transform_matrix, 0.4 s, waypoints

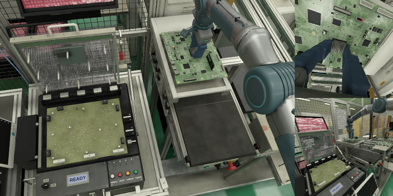R 832 6 1095, 11 -6 -99, 99 0 11, 33. Camera 219 367 1841, 47 -14 -87, -19 -98 5
matrix: 0.004 0.994 0.108 0.832 0.998 0.003 -0.064 0.006 -0.064 0.108 -0.992 1.095; gripper: 0.033

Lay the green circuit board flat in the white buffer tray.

matrix: 0.004 0.994 0.106 0.830 0.998 0.003 -0.063 0.008 -0.063 0.106 -0.992 1.095; gripper: 0.001
